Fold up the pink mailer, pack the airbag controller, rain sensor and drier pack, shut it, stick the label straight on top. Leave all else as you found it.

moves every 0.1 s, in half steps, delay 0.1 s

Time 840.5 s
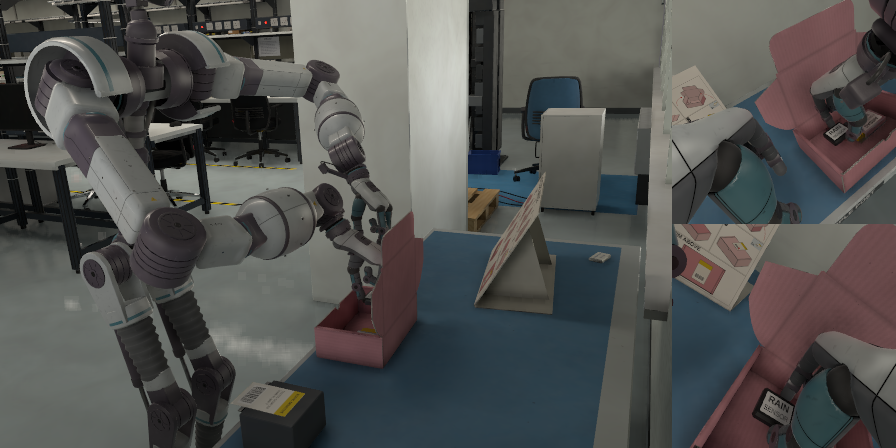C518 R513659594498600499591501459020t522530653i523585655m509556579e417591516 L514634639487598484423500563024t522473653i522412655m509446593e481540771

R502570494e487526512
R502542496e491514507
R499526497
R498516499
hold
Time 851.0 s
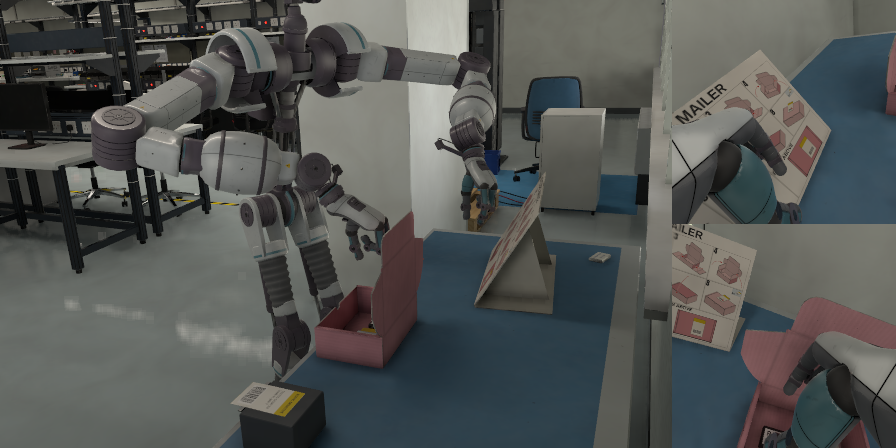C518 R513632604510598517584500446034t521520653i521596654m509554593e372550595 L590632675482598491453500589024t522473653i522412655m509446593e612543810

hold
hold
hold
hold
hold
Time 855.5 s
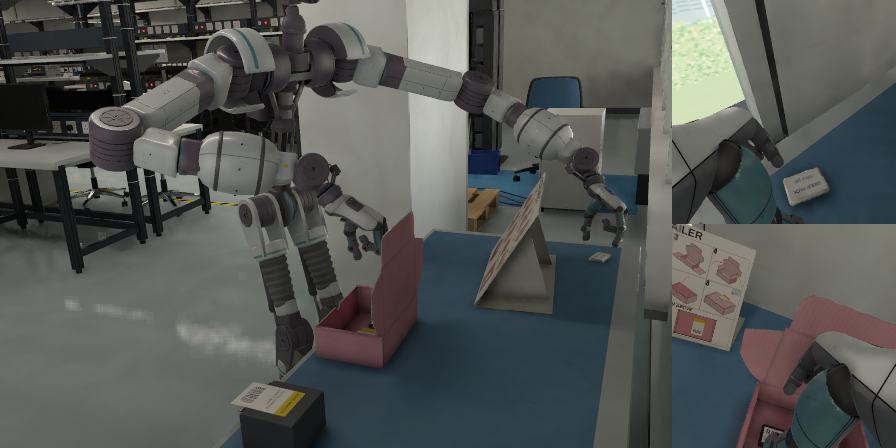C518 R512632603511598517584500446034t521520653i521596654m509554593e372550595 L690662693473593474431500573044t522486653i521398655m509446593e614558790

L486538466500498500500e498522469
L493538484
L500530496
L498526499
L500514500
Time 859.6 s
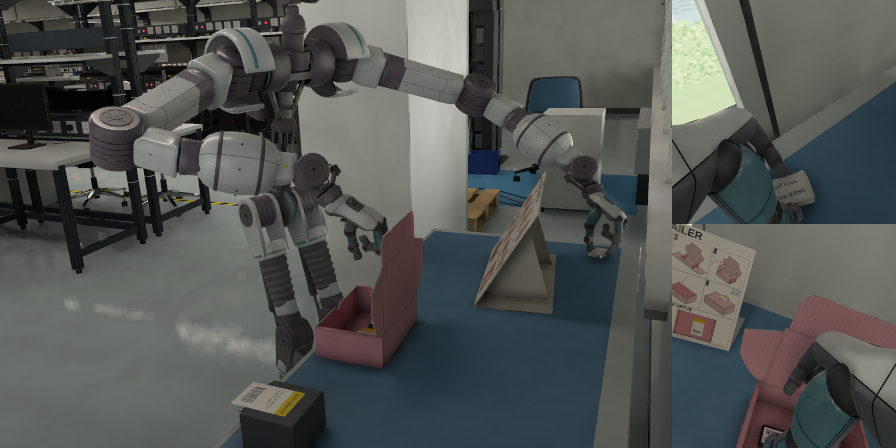C518 R512632603511598517584500446034t521520653i521596654m509554593e372550595 L688663686473593474430500572020t522471653i523417654m509445580e614557789

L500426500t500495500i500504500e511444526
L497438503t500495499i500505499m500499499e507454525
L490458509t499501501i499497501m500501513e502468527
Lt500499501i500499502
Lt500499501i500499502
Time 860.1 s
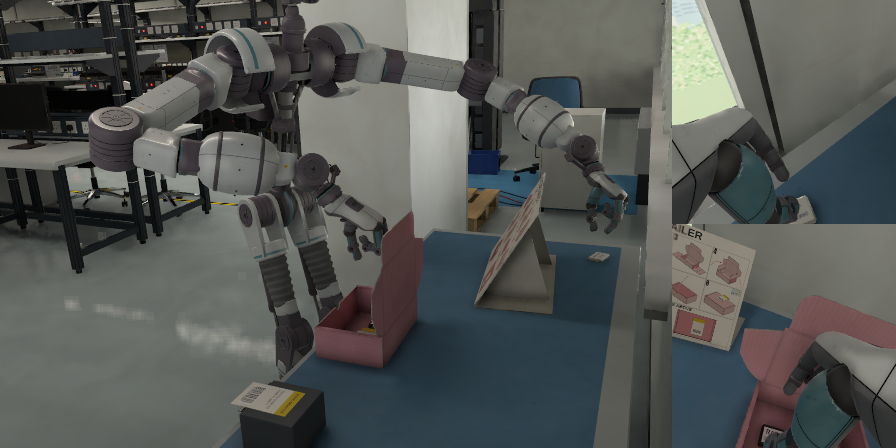C518 R512632603511598517584500446034t521520653i521596654m509554593e372550595 L687648688473593474430500572012t522465653i523421654m509446586e616547795

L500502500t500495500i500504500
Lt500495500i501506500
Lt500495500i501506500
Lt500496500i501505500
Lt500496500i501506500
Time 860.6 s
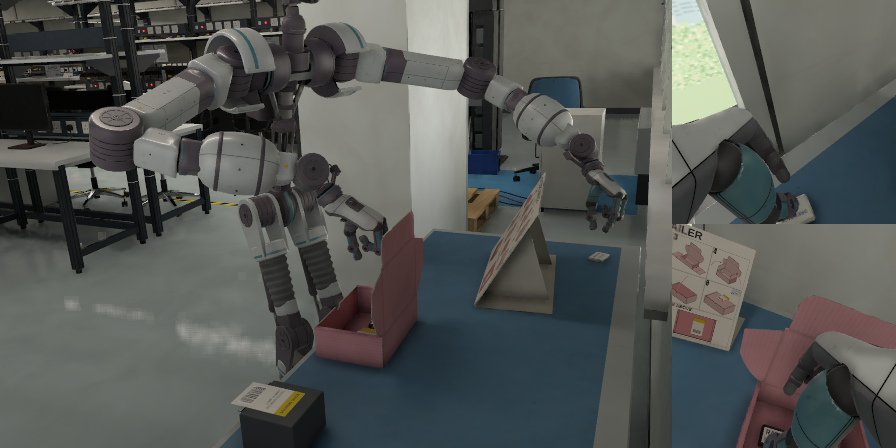C518 R512632603511598517584500446034t521520653i521596654m509554593e372550595 L687648688473593474430500572003t522460653i524426655m509446593e616547795

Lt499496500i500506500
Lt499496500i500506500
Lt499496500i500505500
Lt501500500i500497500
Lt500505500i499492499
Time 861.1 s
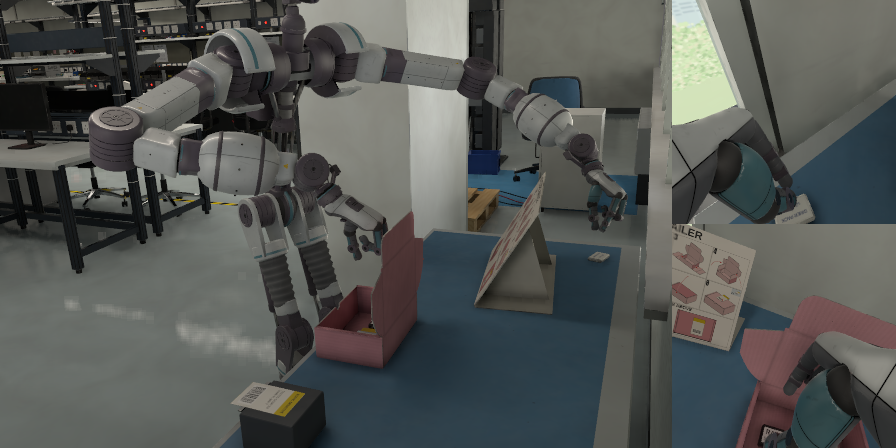C518 R512632603511598517584500446034t521520653i521596654m509554593e372550595 L687648688473593474430500572000t521454653i525433656m509446593e615547795

Lt500509500i498485501
Lt500511500i499487499
Lt500511500i498487499
Lt500511500i499489499
Lt500511500i498488500
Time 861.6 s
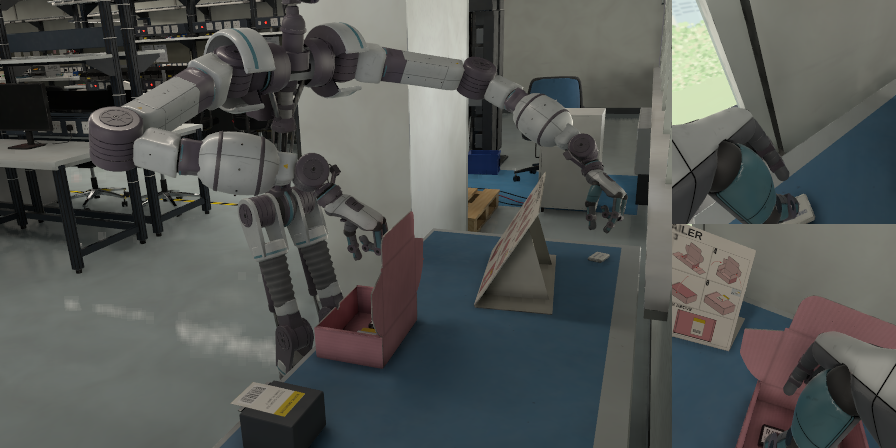C518 R512632603511598517584500446034t521520653i521596654m509554593e372550595 L687648688473593474430500572015t521467653i523417655m509446593e615547795

Lt500512500i499489500
Lt500512500i499489500
Lt500511500i499490500
Li500493500
hold
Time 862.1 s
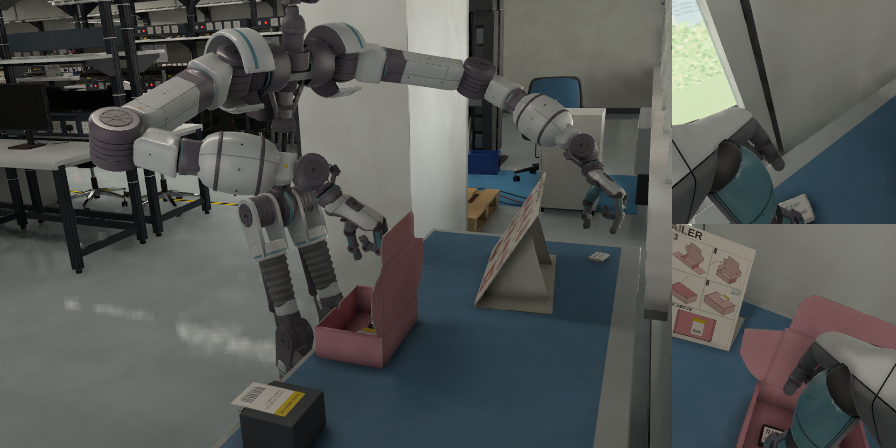C518 R512632603511598517584500446034t521520653i521596654m509554593e372550595 L687648688473593474430500572041t521484653i521400655m509446593e615547795

hold
hold
L500504500
L500524500498498499500
L501548498499496497500
L501570498499494497500
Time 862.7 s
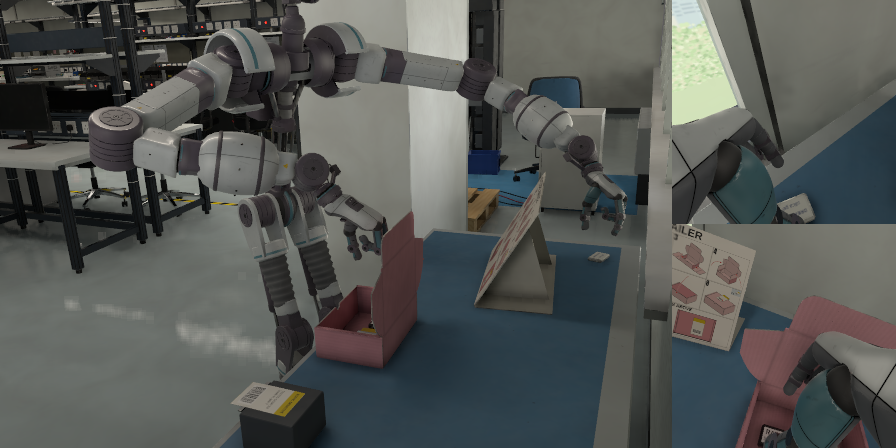C518 R512632603511598517584500446034t521520653i521596654m509554593e372550595 L687653688474593473430500571044t521486653i521398655m509446593e615550794

L503576499497494497500
L502566501
L502548501
L501530498e496520483
L497528501
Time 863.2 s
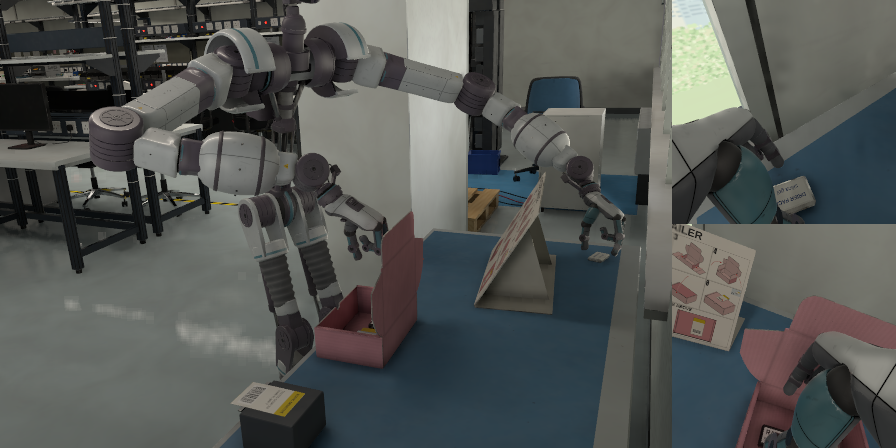C518 R512632603511598517584500446034t521520653i521596654m509554593e372550595 L687667687475593471428502569044t521486653i521398655m509446593e613561790

L499522502
L500518500
L501508498
hold
L498508499
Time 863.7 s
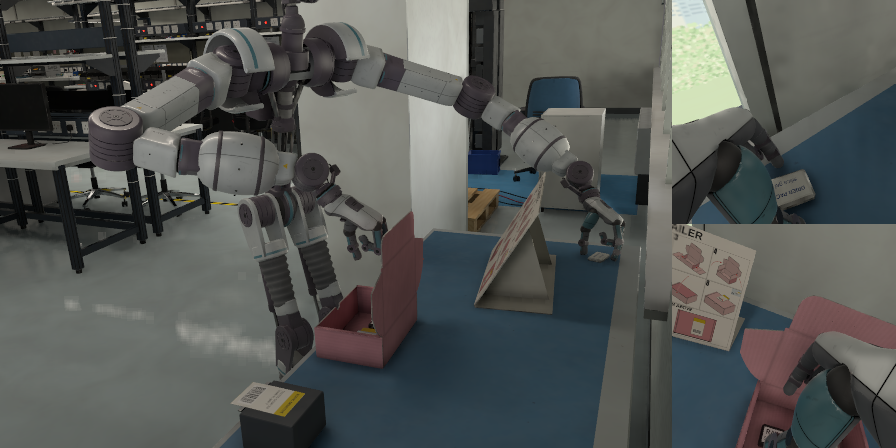C518 R512632603511598517584500446034t521520653i521596654m509554593e372550595 L687669688475593472428502569044t522487653i521398655m509446593e612562788

hold
hold
L499508497503502503500
L500510496506504507500t499496500i500501500
Lt500493500i500504500
L497510497503502503500t500493500i500505500
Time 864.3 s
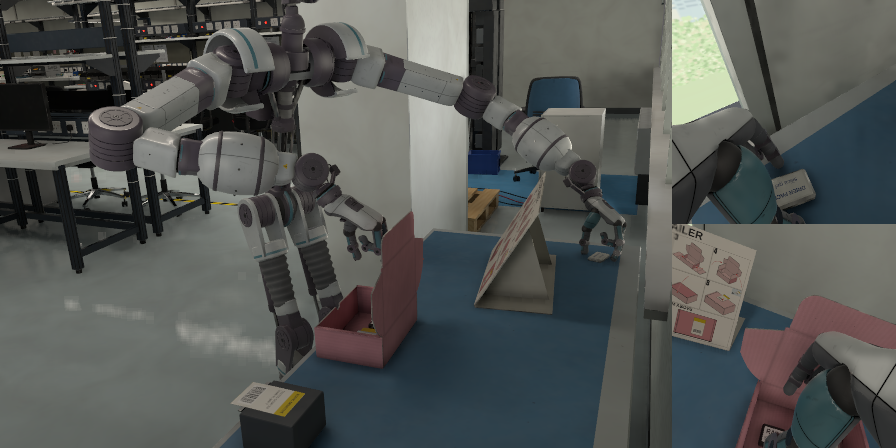C518 R512632603511598517584500446034t521520653i521596654m509554593e372550595 L688669687473593474429498570040t521483653i521399655m509446593e613562785

Li500505500
Lt500497500
Lt500497500i500505500
Lt500497500
L496510500503502503500t500497500
Lt500497500i501505500
Lt500497500
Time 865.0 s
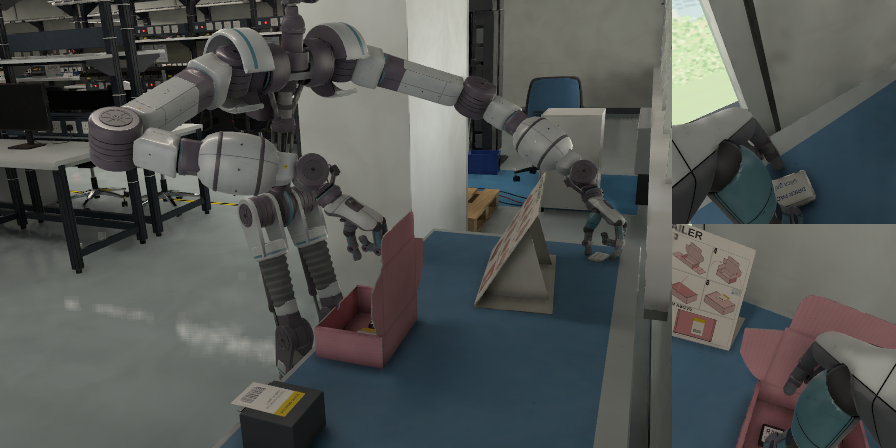C518 R512632603511598517584500446034t521520653i521596654m509554593e372550595 L688669687473593474429499570031t521475653i521401655m509446593e613562785

Lt500497500
Lt500497500i500501500
Lt500497500
Lt500497500
Lt500497500i500501500
L496510500t500497500i500501500
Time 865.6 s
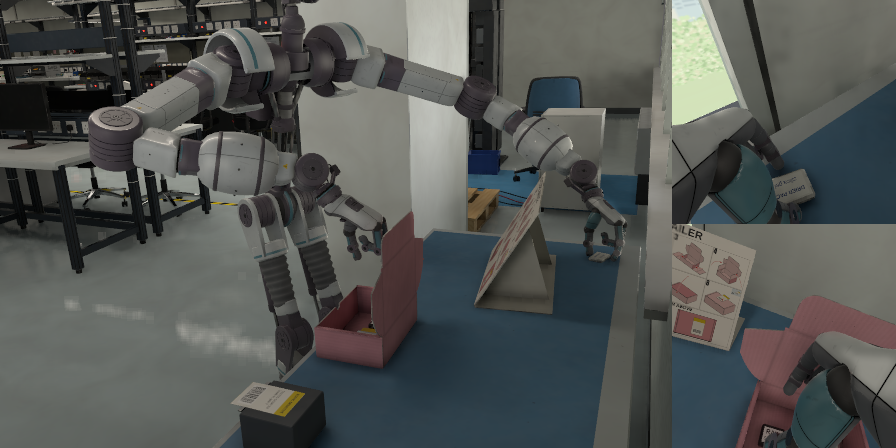C518 R512632603511598517584500446034t521520653i521596654m509554593e372550595 L688669687473593474429498570028t521471653i521401655m509446593e613562785

Lt500497500
Lt500497500i500501500
Lt500497500i500501500
Lt500497500
Lt500497500i500501500
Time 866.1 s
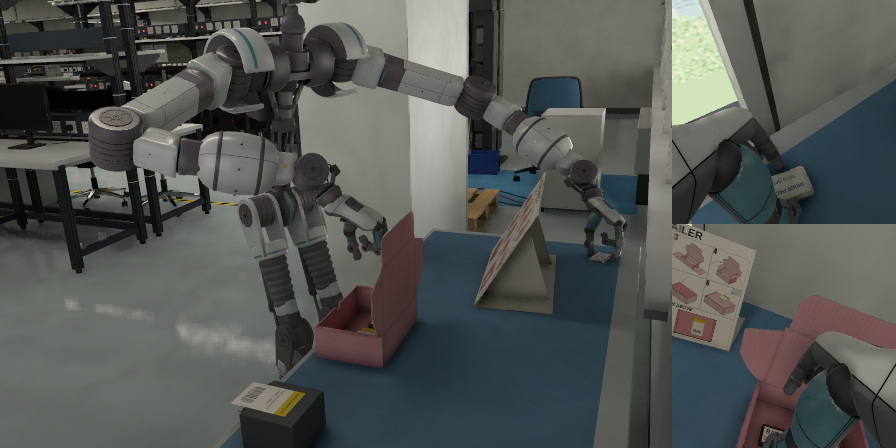C518 R512632603511598517584500446034t521520653i521596654m509554593e372550595 L688669687473593475429498570024t521467653i521400654m509446593e613562785

Lt500497500
Li500501500
Lt500497500i500500501
hold
Lt500497500
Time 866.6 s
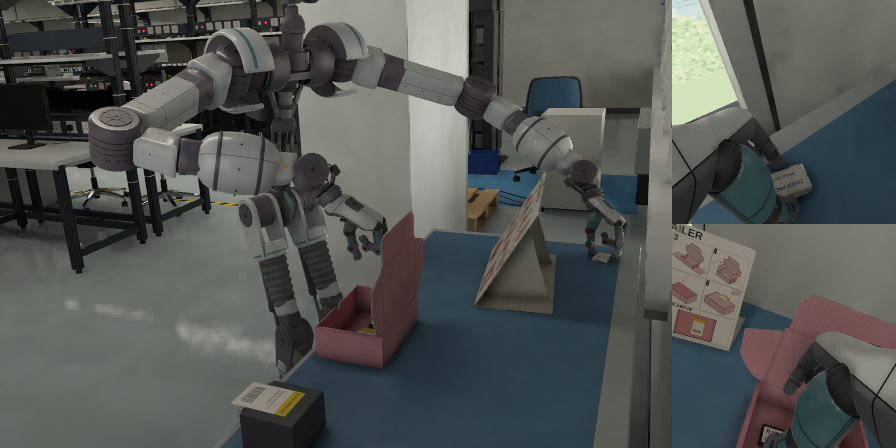C518 R512632603511598517584500446034t521520653i521596654m509554593e372550595 L688669687473593475429498570019t522462653i521400655m509446593e613562785

Lt499497500
hold
Lt500497500
Lt501497499i501505499m500500499
Lt501493497i501511499m500500496
Lt501489496i502516498
Lm500500496
Lm500500496
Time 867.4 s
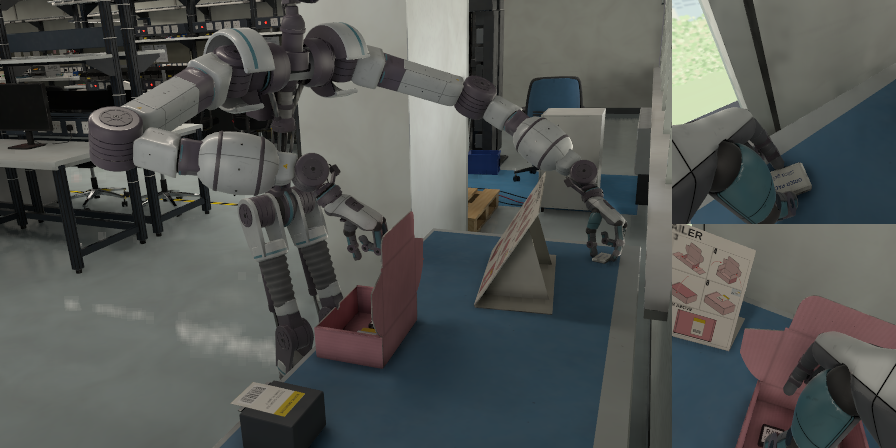C518 R512632603511598517584500446034t521520653i521596654m509554593e372550595 L688669687473593475429498570015t522459652i522402654m509446590e613562785

Lm500500496
Lm500500496
Lm500500496
hold
Lt501489497m500500496
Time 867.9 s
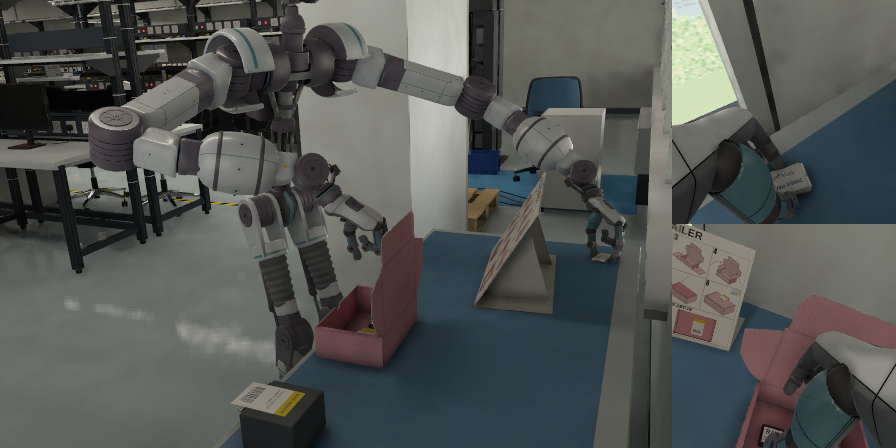C518 R512632603511598517584500446034t521520653i521596654m509554593e372550595 L688669687472593475429498570014t522459652i522402654m509446583e613562785

hold
L496508500
L496504500m500499498
L496500500
L497494501
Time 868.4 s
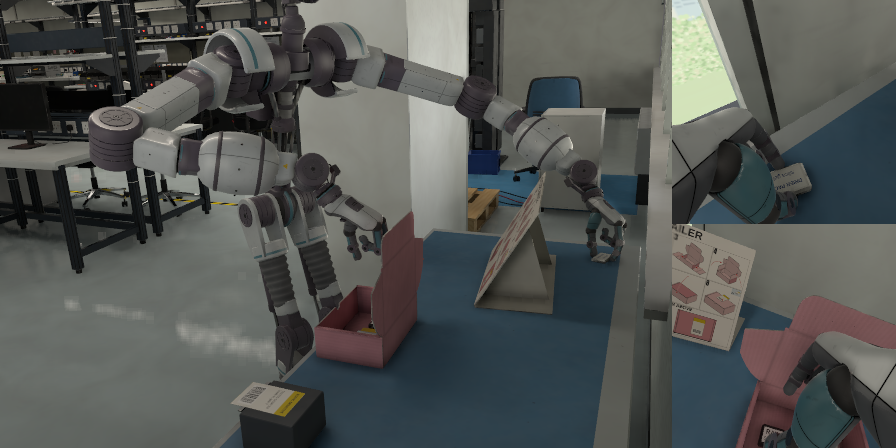C518 R512632603511598517584500446034t521520653i521596654m509554593e372550595 L687669687472593475429498570015t522459652i522403654m509445579e613562785

L499488502
L500482500t501491497i501510499
L500480500t500496499i500504500
L500474500t501500500i499499500
L499470502
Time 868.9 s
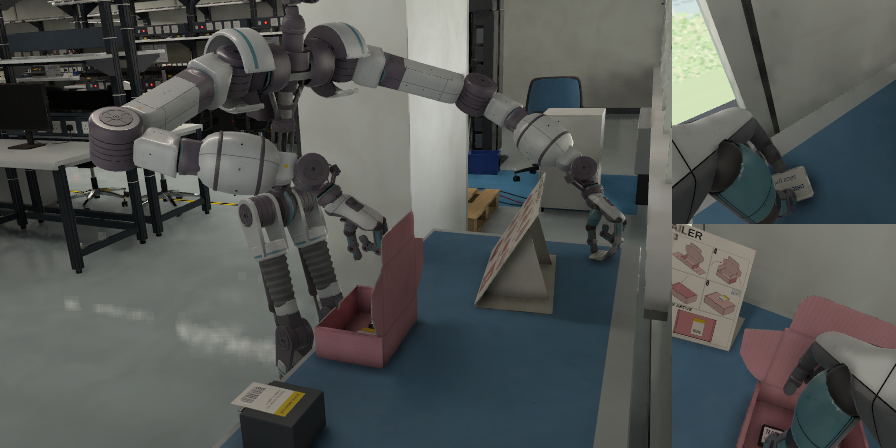C518 R512632603511598517584500446034t521520653i521596654m509554593e372550595 L687665687472593475429497571009t522456652i522408654m509445579e614558787

L500464500t501496500i500503500e507468514
L501464498t500497500m500500501
L500482500
Lt500495499i501504500
hold
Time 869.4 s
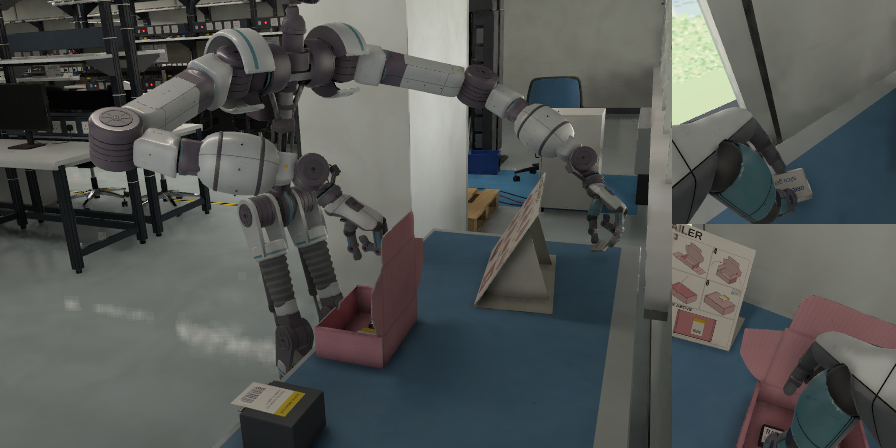C518 R512632603511598517584500446034t521520653i521596654m509554593e372550595 L687658687472593476429497571009t522456653i522408654m509445580e615553790

hold
L502504505500504500500t501495499i500505499
L504508510500508500500
L508514516500512500500
L513518520500516500500
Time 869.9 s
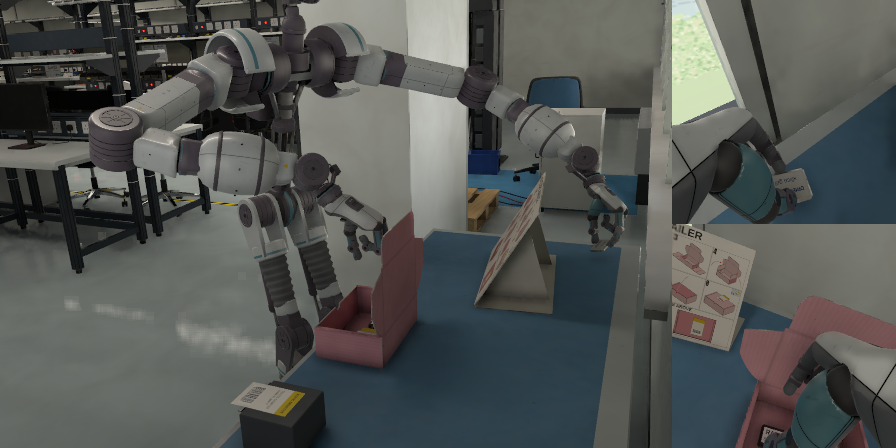C518 R512632603511598517584500446034t521520653i521596654m509554593e372550595 L688659688471593477432497573008t522456653i522409654m509445580e615556789

L515520521500516500500t501493498
L512522518500516500500t501492498i500505500
L509522515500512500500t502490497i501507499m500500499
L507520514500508500500t502489497i501509499
L506520511502506501500i501511498
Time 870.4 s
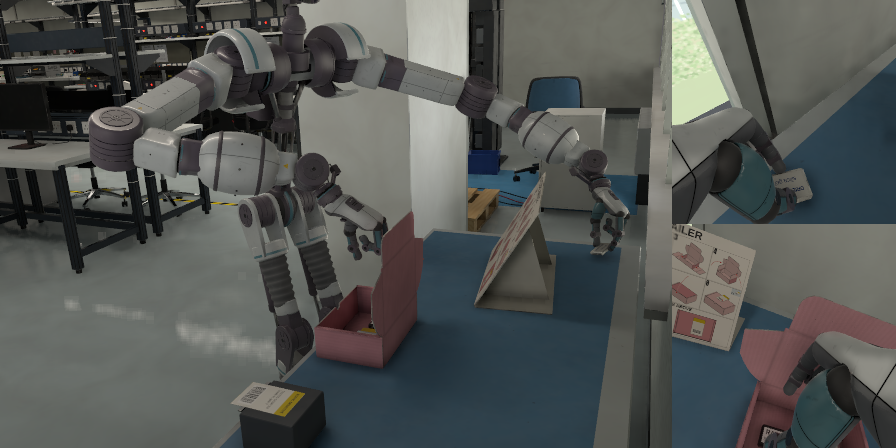C518 R512632603511598517584500446034t521520653i521596654m509554593e372550595 L691664693468593480441497581008t522455653i522409655m509445580e613562784

L504520510502506501500t501493498i500506499
L504516506500506500500t501494498i500504499
L504514506500504500500t501495499i500503500
Lt500498500i500501500
Lt500501500i500501500
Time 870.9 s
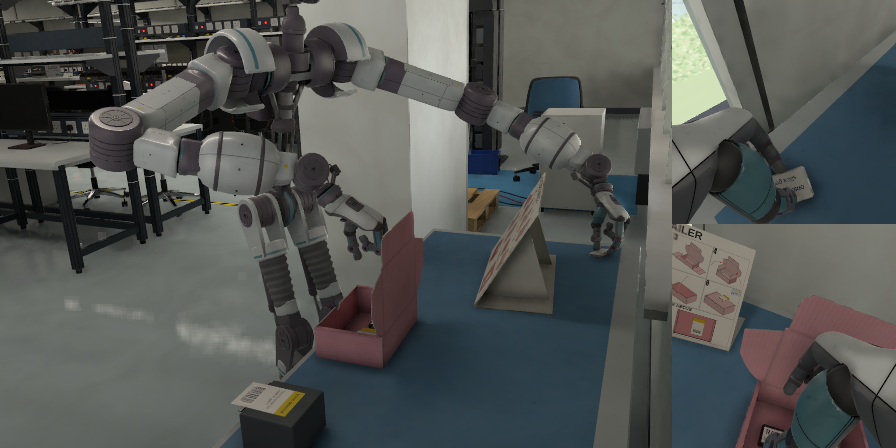C518 R512632603511598517584500446034t521520653i521596654m509554593e372550595 L692668695467593482445497584008t522455653i522408655m509445579e612567779

L497504501i500501500
Lt499502500i500500499
Lt499502500i500499500
Lt499505500i500497500
Lt499512500i500493500m500501504
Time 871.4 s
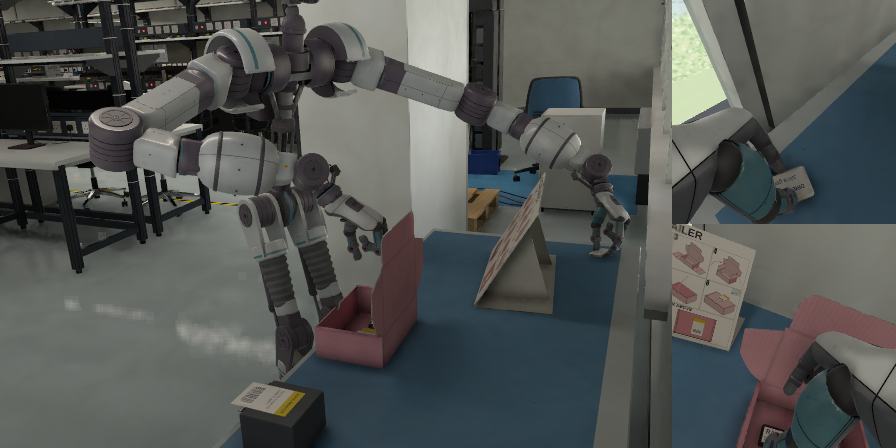C518 R512632603511598517584500446034t521520653i521596654m509554593e372550595 L692668695467593482445497584009t523455653i522407654m509445579e612567779

Lt499522500i500490500m500501508
Lt499530499i500489500m500501510
Lt499525499i500489500m500500508
Lt500513500i500492500m500500506
Lt500503501i500496500
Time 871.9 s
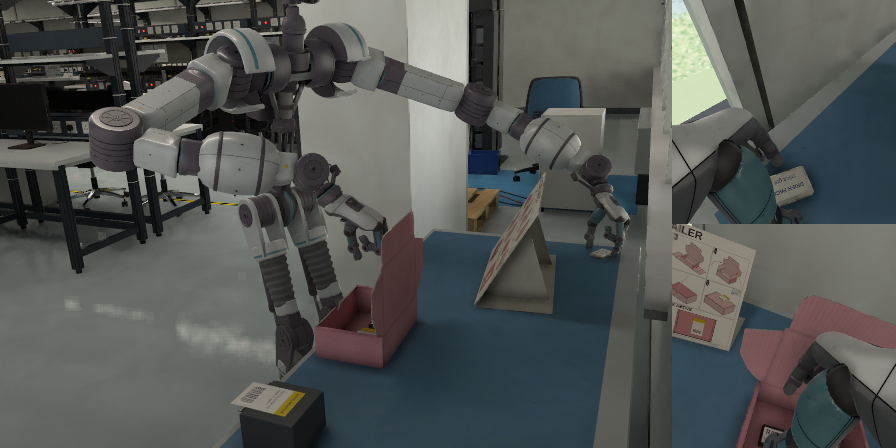C518 R512632603511598517584500446034t521520653i521596654m509554593e372550595 L692668695467593482445497584047t521487652i522392654m509446590e612567779

L500494500t500498501m500500502
L500488500i500502500
L503480499503500493500
L504478502509500484500i500503500m500500501
L506478502517500468500i500503500e516436545
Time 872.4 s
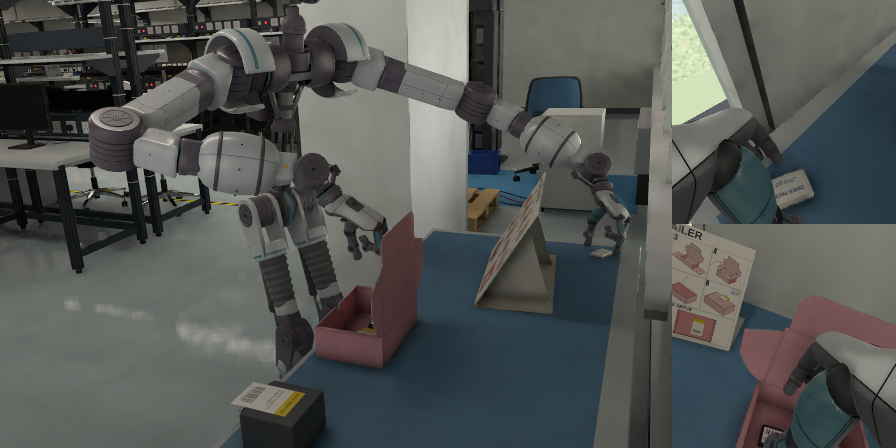C518 R512632603511598517584500446034t521520653i521596654m509554593e372550595 L692666695470594483445497584047t521486653i522392654m509446592e613563783

L504482500524500458500i500503500e519420538
L503486499523500460500i500503500e518422520
L500494500517502468500i500503500e514438503
L502496501509502482500i500503500
hold
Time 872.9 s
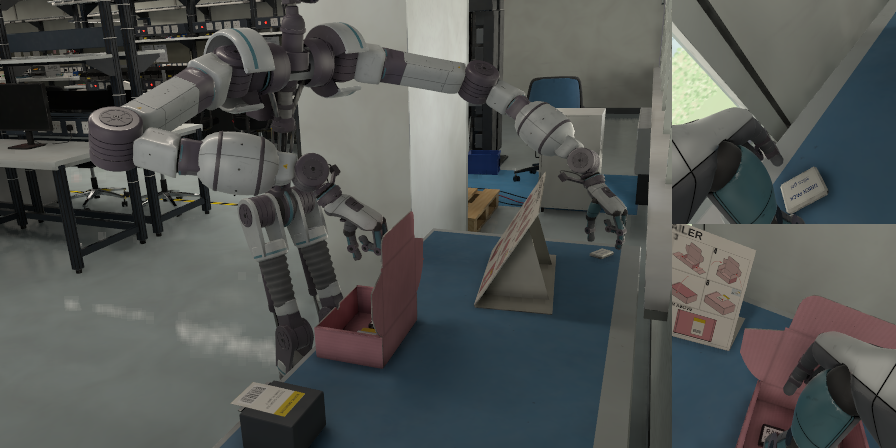C518 R512632603511598517584500446034t521520653i521596654m509554593e372550595 L694663696499600499445500583045t521486653i522396654m509446593e617547788

hold
hold
hold
hold
hold
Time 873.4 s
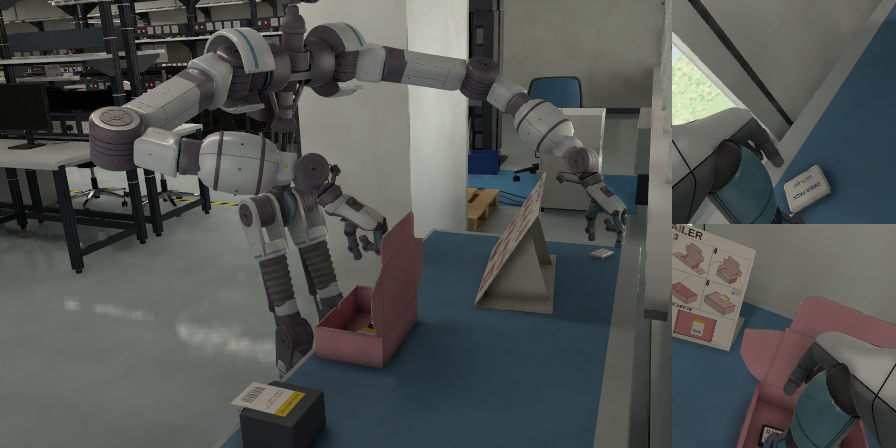C518 R512632603511598517584500446034t521520653i521596654m509554593e372550595 L694662696500600500445500583044t521486653i522397654m509446593e617547788

L501500498
hold
hold
hold
L495506496t500499500i500502500
L488512493t500495500i500506500m500500498
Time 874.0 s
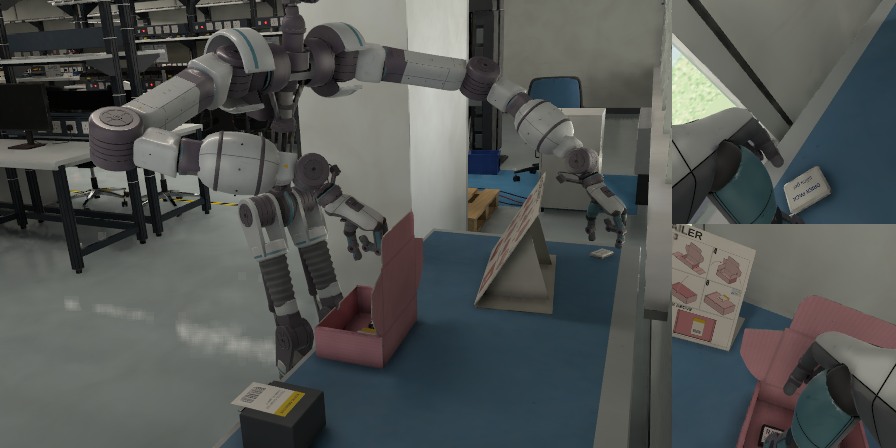C518 R512632603511598517584500446034t521520653i521596654m509554593e372550595 L695662696500600500445500583044t521486653i522397654m509446593e617547788

L483522489t500499500i500501500m499500500
L483526489
L489528491500502500500m500500501
L494526498
L498520499
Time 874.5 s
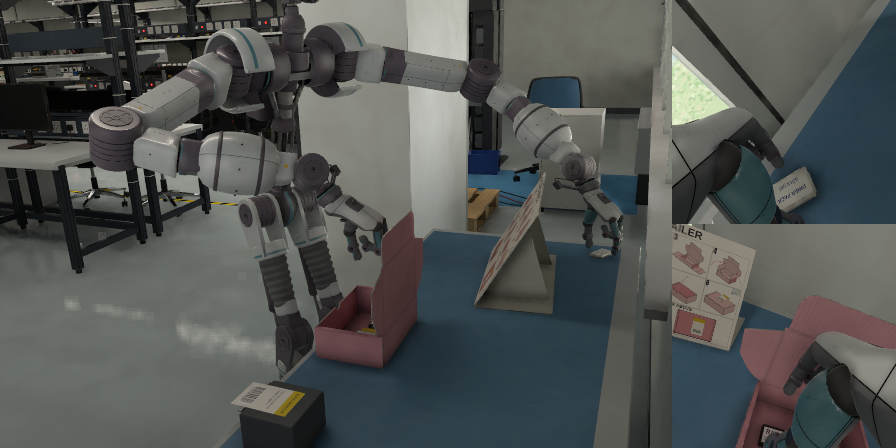C518 R512632603511598517584500446034t521520653i521596654m509554593e372550595 L691668693500600500445500584042t521485653i522399654m508446593e616550785

L500514500
hold
R500502500
hold
hold
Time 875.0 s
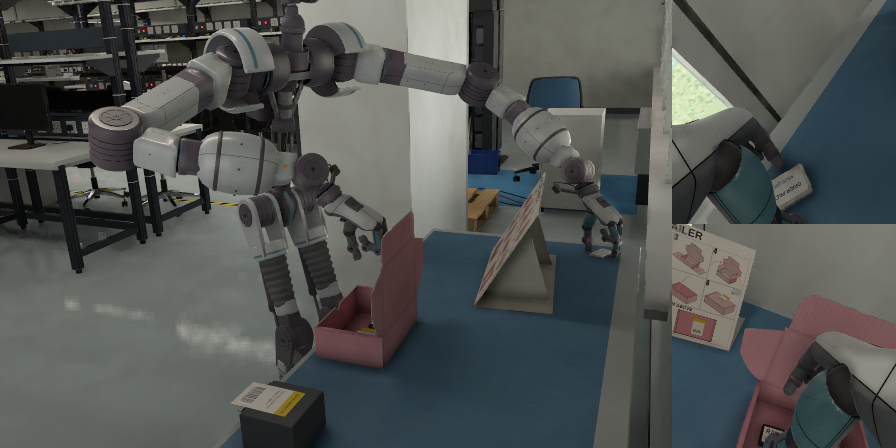C518 R512632603511598517584500446034t521520653i521596654m509554593e372550595 L691670693500600499446501584042t521485653i521399654m509446593e616551785

hold
Lt501496500i500504500
Lt500495500i500505500
L500506500
Lt500495500i500505500
Lt500496500i500505500
Lt500496500
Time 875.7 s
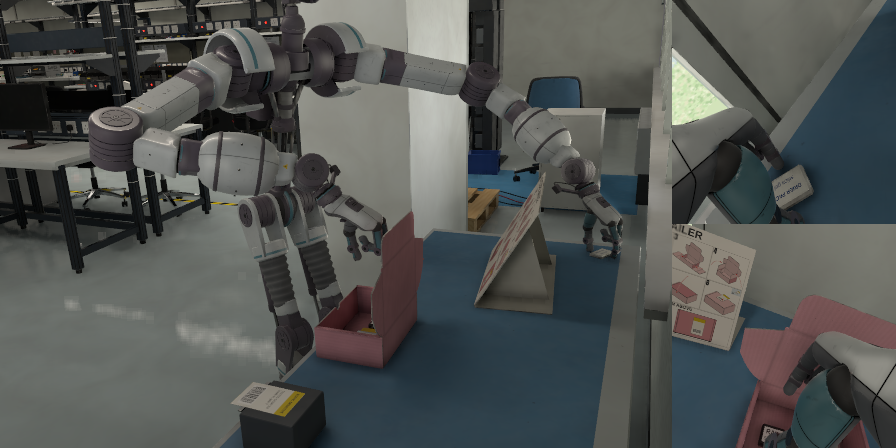C518 R512632603511598517584500446034t521520653i521596654m509554593e372550595 L691670693500600499446501584036t521480653i521402654m509446593e616551785

Lt500496500i500505500
Lt500496500
L499506502t500496500i500505500
Lt500496500
Lt500496500i500505500
Lt501496500i501505500
Lt501496500
Lt501496500i501505500
Lt500496500
Lt500495500i500505500
Lt500495500i501505500
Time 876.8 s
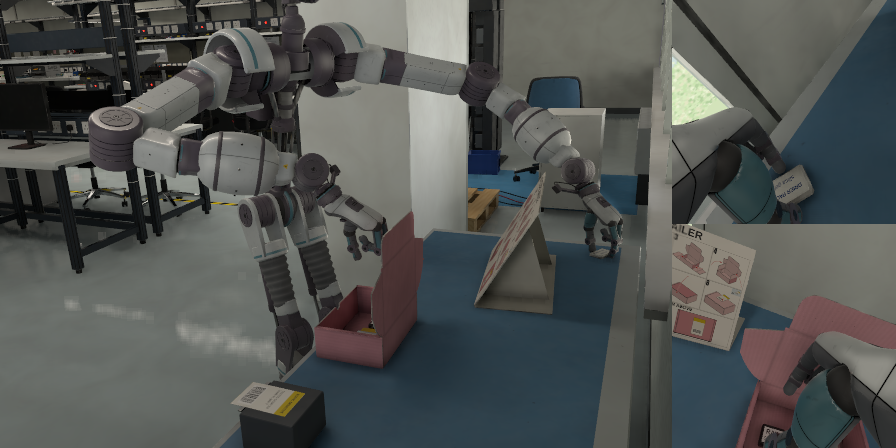C518 R512632603511598517584500446034t521520653i521596654m509554593e372550595 L691669693500600499445501584024t522472654i522409655m509446593e616551785

Lt500495500i501505500
Lt500499500i500502500
Lt500495499i500506499m500500499
Lt500491498i501510498m500500496
Lt501488497i502513498
Lm500500496
Lt501488497i502513498m500500496
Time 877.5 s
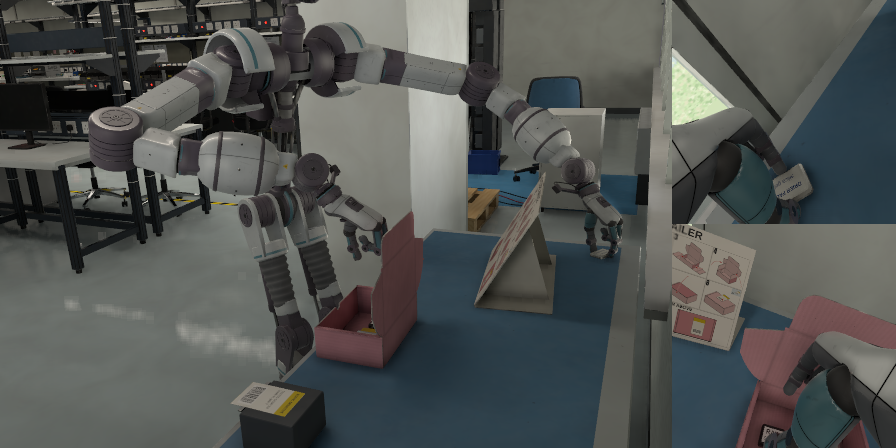C518 R512632603511598517584500446034t521520653i521596654m509554593e372550595 L691669693500600499446501584019t522468653i522411655m509446589e616551785

Lm500500496
Lm500500496
hold
Lm500500496
L497502501
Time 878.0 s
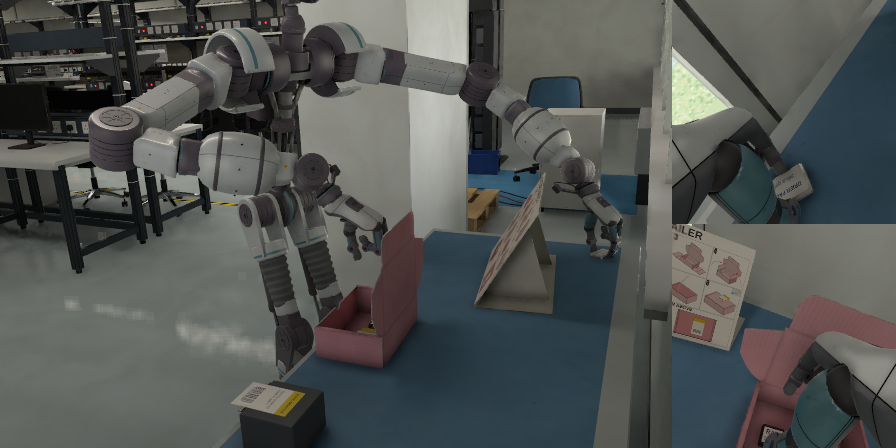C518 R512632603511598517584500446034t521520653i521596654m509554593e372550595 L691669693500600499445501584019t522468653i522411655m509446584e616551785

L497498501m500500496
L499494502
L502488501m500499498
L500482500
L498480499
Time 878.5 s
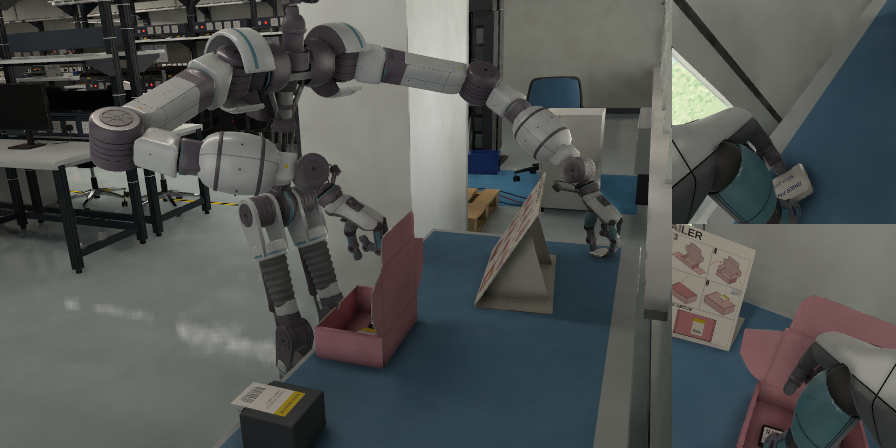C518 R512632603511598517584500446034t521520653i521596654m509554593e372550595 L691668693500600500446500584020t522468653i522411655m509445579e616549786

L500476500e505476504
L500474500
L502468501
L499468502
L500476500
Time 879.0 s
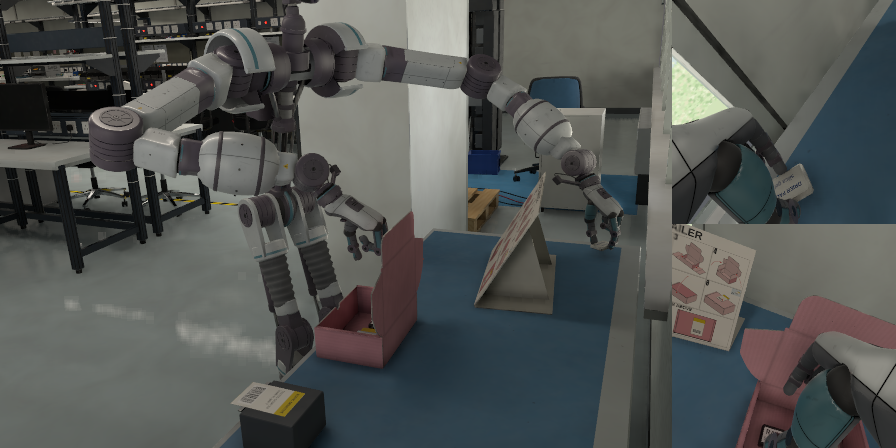C518 R512632603511598517584500446034t521520653i521596654m509554593e372550595 L691661693500600500446500584020t522468653i522411655m509445579e617543788

hold
hold
hold
hold
L500484522494498509500
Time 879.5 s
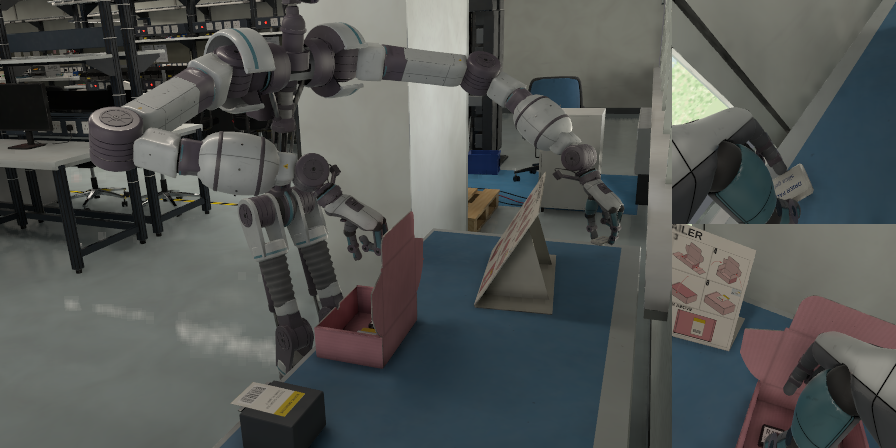C518 R512632603511598517584500446034t521520653i521596654m509554593e372550595 L691659693500600500446500584020t522468653i522411655m509445579e617543789

L496468546489498517500
L477456573485498520500
L449456579485500520500
L417464577490502513500e472464612
L392474564
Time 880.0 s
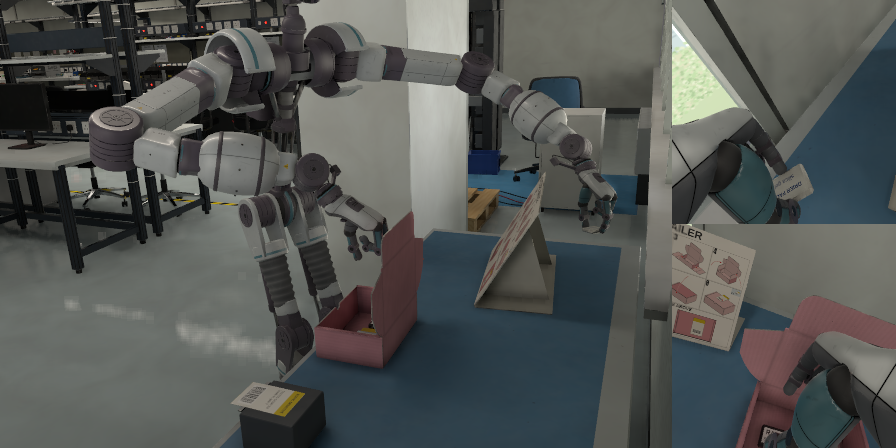C518 R512632604511598517584500446034t521520653i521596654m509554593e372550595 L685651707487599491445500583020t522468653i522411655m509445579e613540810

L375482557498502504500
L373482557500502504500
L375482557500504504500
L375484557498504504500
L375484557
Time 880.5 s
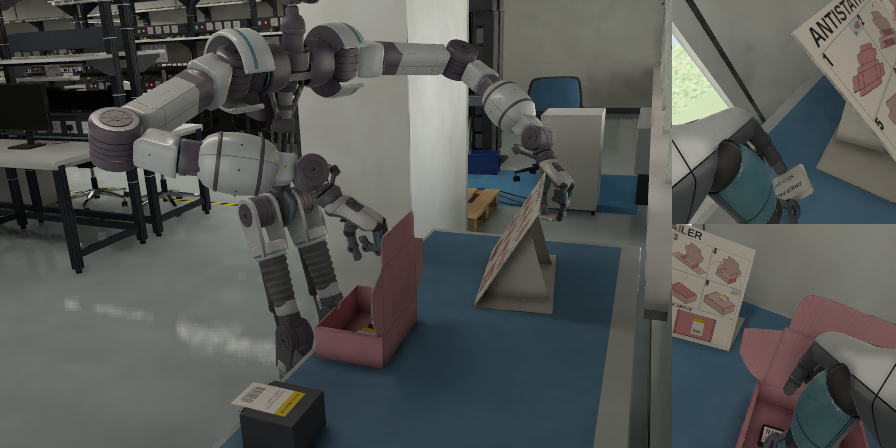C518 R512632603511598517584500446034t521520653i521596654m509554593e372550595 L655646721486599491447500585020t522468653i522411655m509445579e602532835

L373484557498502504500
L372482554500504504500
L378484546
L393482508
L408484465498504504500
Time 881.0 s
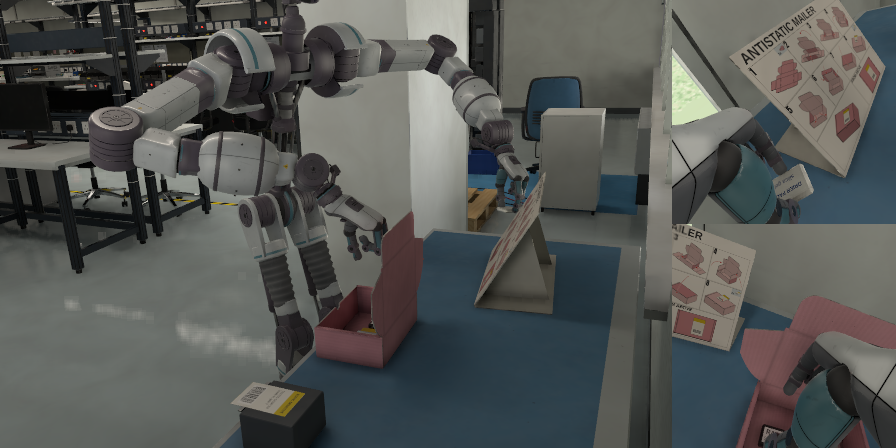C518 R512632603511598517584500446034t521520653i521596654m509554593e372550595 L624642734485598491448500586020t521468653i522411655m509445579e588527854

L425482418
L437484390500504504500t502488498m500499500
L443484375501504503500e565516420
L443482375499504502500e565516408
L444478376e563514403
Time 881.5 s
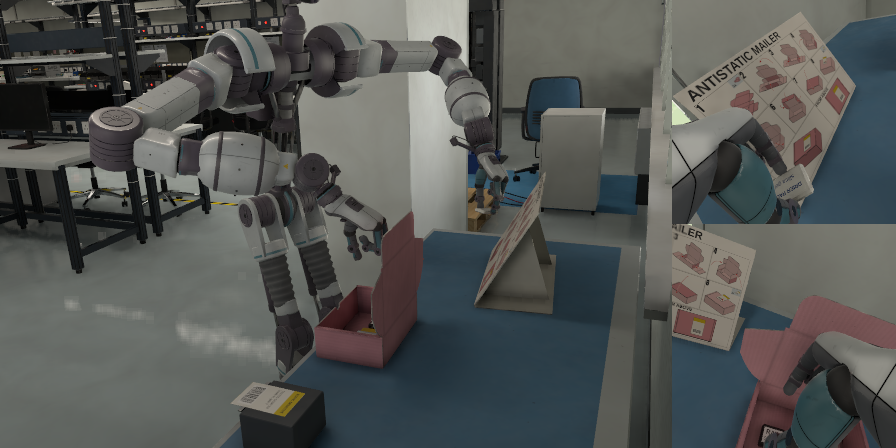C518 R512632603511598517584500446034t521520653i521596654m509554593e372550595 L607638712482598491451499587020t522468653i522412655m509444579e600530839

L441482379499502502500e561516397
L442482377e558518390
L445482381498504499500e549516388
L454484401
L467488428
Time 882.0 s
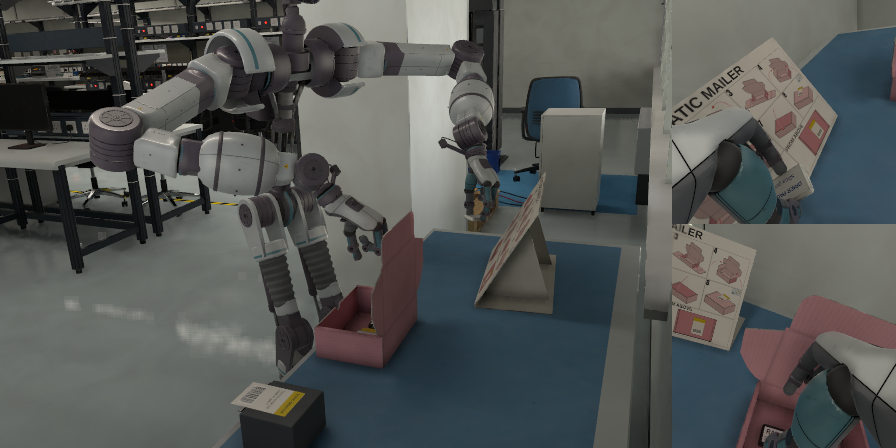C518 R512632603511598517584500446034t521520653i521596654m509554593e372550595 L592633682482598491453500588020t522468654i522412655m509444579e613534812

L480496464
L492498488
hold
hold
L502500501
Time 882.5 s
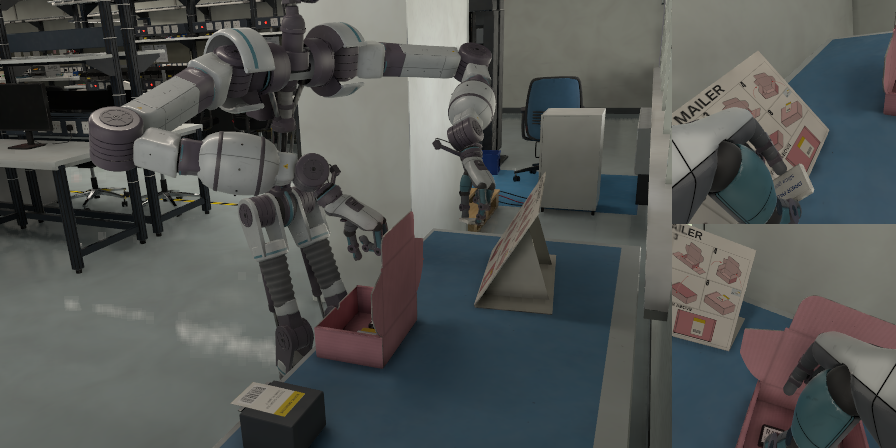C518 R512632604511598517584500446034t521520653i521596654m509554593e372550595 L589632675482598491453500588020t522468654i522412655m509444579e614536807

hold
B500498501
B500495502
B499491504
B499488505
